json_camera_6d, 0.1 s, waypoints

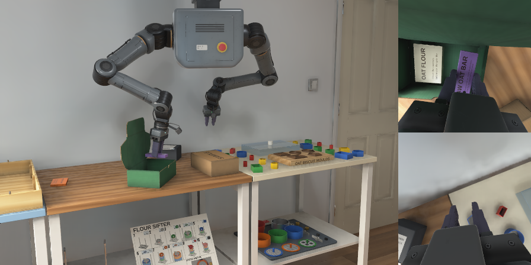R 64 -57 2365, -10 73 67, 97 -8 23, 30. L -203 99 1894, -18 96 23, 33 -16 93, 33. Base. Camera 515, -2 -99 -16
{"right": {"position": [0.064, -0.057, 2.365], "rotation": [-0.221, -0.676, 0.703, 0.970, -0.081, 0.228], "gripper": 0.030}, "left": {"position": [-0.203, 0.099, 1.894], "rotation": [-0.925, -0.244, 0.291, 0.334, -0.159, 0.929], "gripper": 0.033}, "base": [0.000, 0.000, 0.000]}

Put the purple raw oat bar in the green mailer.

{"right": {"position": [0.064, -0.057, 2.365], "rotation": [-0.221, -0.676, 0.703, 0.970, -0.081, 0.227], "gripper": 0.030}, "left": {"position": [-0.206, 0.103, 1.878], "rotation": [-0.946, -0.232, 0.224, 0.265, -0.162, 0.951], "gripper": 0.031}, "base": [0.000, 0.000, 0.000]}
